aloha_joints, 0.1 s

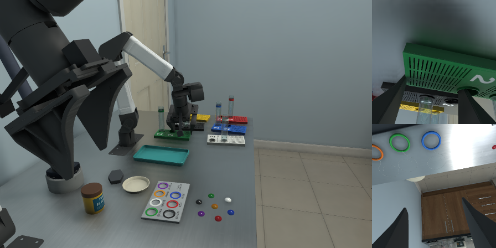R joints 0 -11 74 86 90 -1, 310 -299 294, 51 0 -86, -1 100 0, 75. L joints -18 -10 138 43 121 72, 262 420 20, -3 53 -84, -100 -4 1, 72. Camera 509 -555 453, -22 90 -37, 97 23 -1
[-0.314, -0.176, 2.413, 0.742, 2.115, 1.253, 0.95, 0.004, -0.189, 1.300, 1.495, 1.570, -0.010, 1.00]

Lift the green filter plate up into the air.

[-0.250, -0.212, 2.353, 0.804, 2.114, 1.168, 0.89, 0.004, -0.189, 1.300, 1.495, 1.570, -0.010, 1.00]
